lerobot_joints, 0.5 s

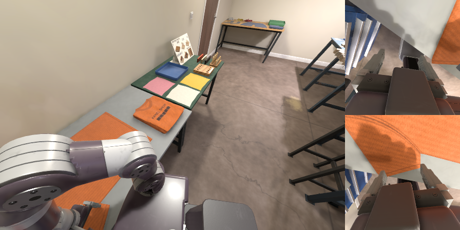R joints -37 1 40 113 0 26 37, 287 -20 868, 0 0 -100, 0 -100 0, 94. L joints 5 -4 37 129 0 19 -5, 282 208 868, 0 0 -100, 0 -100 0, 94. Torso joints 641. Base. Head -83 49. Camera -48 -78 1514, 8 -66 -75, -99 -12 0
{"right_j1.pos": -36.9, "right_j2.pos": 0.9, "right_j3.pos": 40.0, "right_j4.pos": 113.2, "right_j5.pos": 0.0, "right_j6.pos": 25.9, "right_j7.pos": 36.9, "right_grip.pos": 100, "left_j1.pos": 5.0, "left_j2.pos": -4.2, "left_j3.pos": 36.9, "left_j4.pos": 128.8, "left_j5.pos": -0.1, "left_j6.pos": 18.6, "left_j7.pos": -4.9, "left_grip.pos": 100, "t1.pos": 640.5, "forward.pos": 0.0, "left.pos": 0.0, "turn_left.pos": 0.0, "pan.pos": -83.2, "tilt.pos": 48.7}

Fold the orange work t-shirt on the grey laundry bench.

{"right_j1.pos": -37.0, "right_j2.pos": 1.0, "right_j3.pos": 40.0, "right_j4.pos": 113.2, "right_j5.pos": -0.1, "right_j6.pos": 26.0, "right_j7.pos": 37.2, "right_grip.pos": 100, "left_j1.pos": 5.2, "left_j2.pos": -4.3, "left_j3.pos": 36.9, "left_j4.pos": 128.9, "left_j5.pos": 0.1, "left_j6.pos": 18.5, "left_j7.pos": -5.3, "left_grip.pos": 100, "t1.pos": 640.5, "forward.pos": -38.5, "left.pos": -35.3, "turn_left.pos": -14.5, "pan.pos": -83.1, "tilt.pos": 48.7}
